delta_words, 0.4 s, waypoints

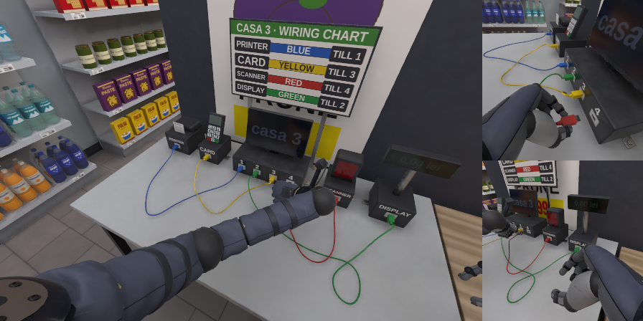R 454 454 153, -62 76 21, 21 -10 97, 15, tips 14 26 124, 15 68 125, 7 43 74, -10 40 66, -21 39 59. L 163 564 505, 27 78 57, 91 -2 -40, 4, tips 15 -34 124, 17 -60 126, 7 -45 63, -10 -43 56, -22 -42 51. Base. Head 22 40. Camera 631, 0 64 77, 100 0 0

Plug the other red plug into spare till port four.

R left 1 close 1t500500500i499500500m500500500r500500500l500500499 L right 7 down 16 away 18 tipaway 1 ccw 4 tipleft 1 close 4t502484495i502517494m500500500r500501500l500500500 B500500500 E498500
